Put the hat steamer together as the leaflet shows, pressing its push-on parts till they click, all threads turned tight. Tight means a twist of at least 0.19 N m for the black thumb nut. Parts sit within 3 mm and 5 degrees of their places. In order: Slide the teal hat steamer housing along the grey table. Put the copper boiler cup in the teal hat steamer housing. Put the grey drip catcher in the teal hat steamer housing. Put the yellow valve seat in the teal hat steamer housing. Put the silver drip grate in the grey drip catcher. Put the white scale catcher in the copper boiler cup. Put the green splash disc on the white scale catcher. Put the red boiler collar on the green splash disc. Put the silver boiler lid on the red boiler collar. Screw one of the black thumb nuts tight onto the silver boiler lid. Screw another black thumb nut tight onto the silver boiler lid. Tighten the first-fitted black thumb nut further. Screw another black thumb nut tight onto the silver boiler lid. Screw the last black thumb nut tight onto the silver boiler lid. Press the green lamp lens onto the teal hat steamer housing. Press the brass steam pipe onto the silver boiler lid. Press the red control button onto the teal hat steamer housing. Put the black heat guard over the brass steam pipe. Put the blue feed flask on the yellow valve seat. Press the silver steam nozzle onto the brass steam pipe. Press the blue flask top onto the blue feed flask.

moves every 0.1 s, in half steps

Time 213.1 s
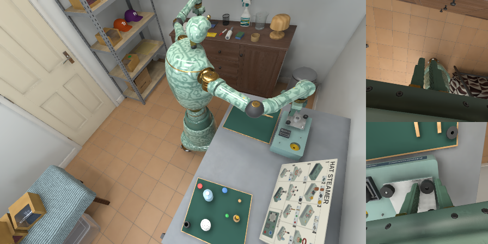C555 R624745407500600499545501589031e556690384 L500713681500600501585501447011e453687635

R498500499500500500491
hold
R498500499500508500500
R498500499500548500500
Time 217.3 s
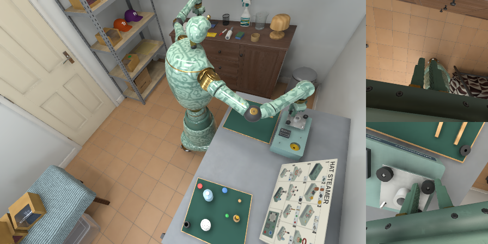C555 R624745407500600500499500600030e556703386 L500713681500600501585501447011e453687635

R499500502500430500500
R500498500500402500500
R498498499500392500500
R498498499500390500500
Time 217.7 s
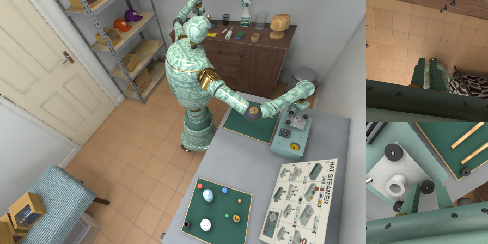C555 R624745407500600500439500579030e556700385 L500713681500600501585501447011e453687635

R500498500500390500500
R500500500500392500500
R500500500500392500500
R500498500500392500500
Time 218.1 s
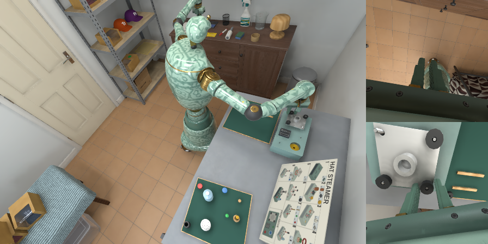C555 R624745407500600500400500508030e556698385 L500713681500600501585501447011e453687635

R499498497500392500500
R498500499500392500500
R500500500500390500500
R500498500500390500500
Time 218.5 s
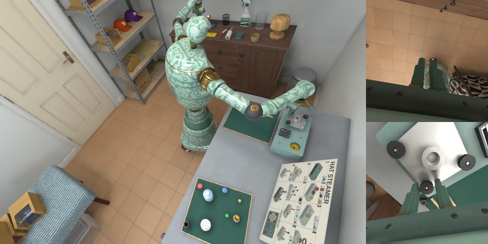C555 R624745407500600500427500432030e556696385 L500713681500600501585501447011e453687635

R500498500500390500500
R500498500500392500500
R498500499500392500500
R498500499500392500500
